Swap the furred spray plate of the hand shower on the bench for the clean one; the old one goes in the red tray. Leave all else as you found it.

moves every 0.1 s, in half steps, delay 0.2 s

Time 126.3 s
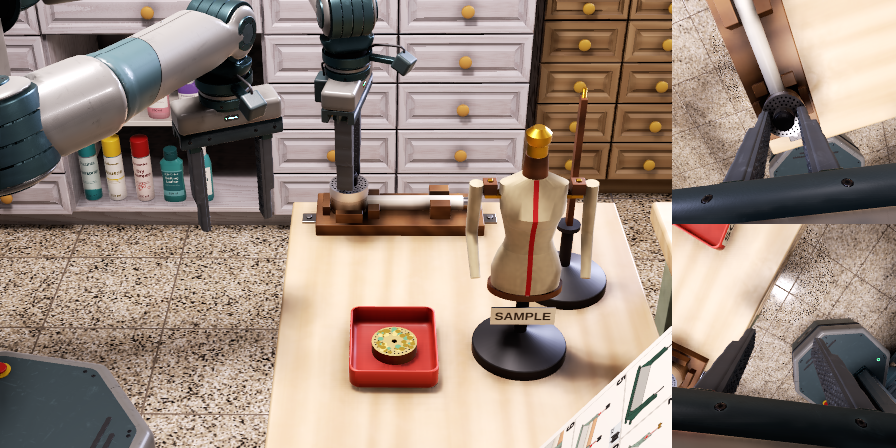C534 R465700550500600500406500466070e417628480 L503716600500600500487500401033e474651680

L499498501500360500500e500494497
L497498500500360500500
L497498500500360500500
L497498500500360500500
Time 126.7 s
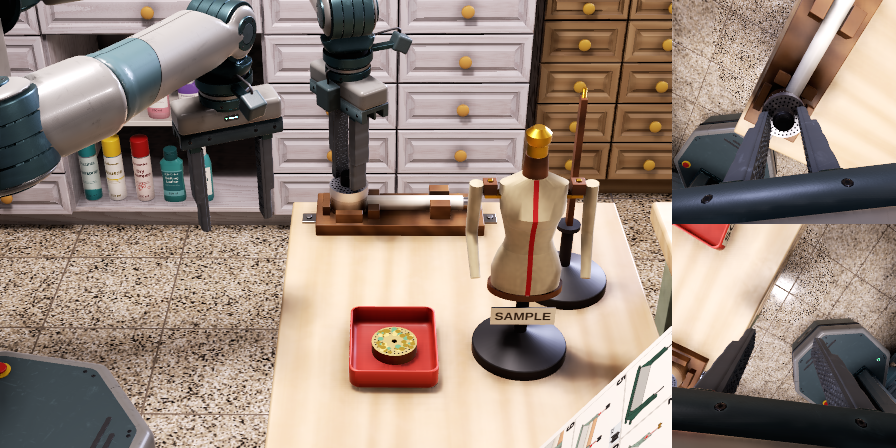C534 R465700550500600500406500466070e417628480 L503716600500600500565500424033e474650680

L499498501500360500500e501496493
L499498501500360500500
L499498501500360500500
L497498500500360500500e501496493
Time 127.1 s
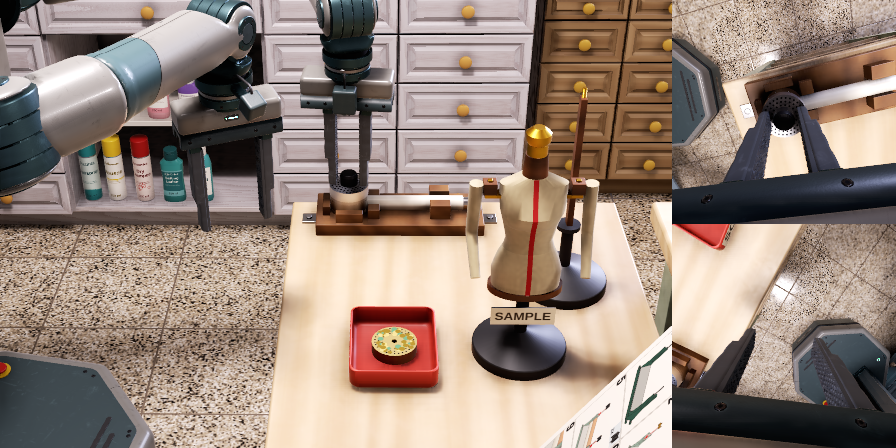C534 R465700550500600500406500466070e417628480 L503716600500600500600500497033e474649680

L499498501500360500500
L497498500500360500500e500490494
L497498500500360500500
L497498500500360500500
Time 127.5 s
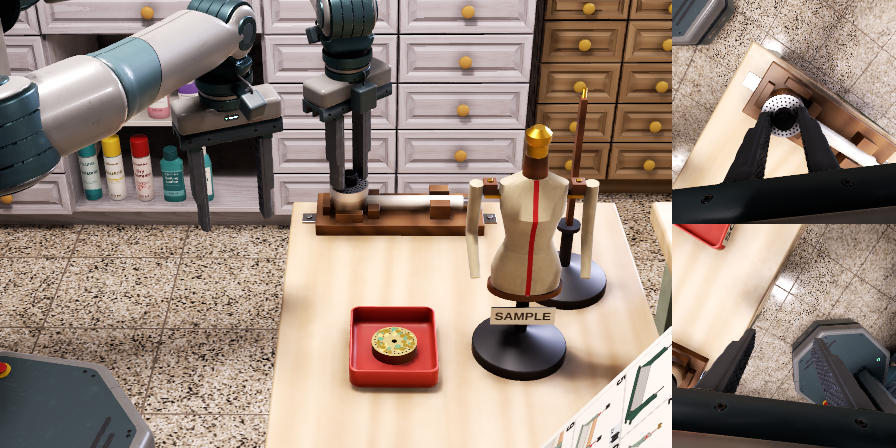C534 R465700550500600500406500466070e417628480 L503716600500600500569500572033e474647680

L499496501500360500500e500492494
L499498501500360500500
L499498501500360500500
L497500500500360500500e500492494
